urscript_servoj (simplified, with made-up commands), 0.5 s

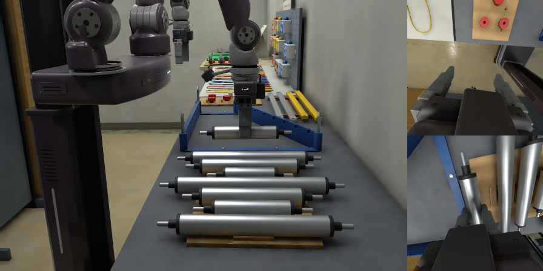R joints -11 28 24 110 -1 18 5, 393 -127 67, 0 -1 -100, 12 -99 1, 31. L joints 89 17 18 108 0 37 -89, 68 547 170, 0 0 -100, 0 -100 0, 94. Torso joints 703. Base. Camera 489 -1042 325, -20 94 -28, 98 20 -3
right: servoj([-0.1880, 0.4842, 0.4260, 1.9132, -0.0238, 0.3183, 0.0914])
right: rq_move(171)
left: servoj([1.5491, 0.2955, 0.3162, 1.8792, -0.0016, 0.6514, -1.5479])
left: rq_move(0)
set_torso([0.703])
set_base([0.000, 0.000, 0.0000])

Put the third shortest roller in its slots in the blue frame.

right: servoj([-0.5234, 0.4349, 0.3941, 1.9127, -0.0018, 0.4031, 0.4047])
right: rq_move(255)
left: servoj([1.5496, 0.2943, 0.3164, 1.8804, -0.0006, 0.6512, -1.5492])
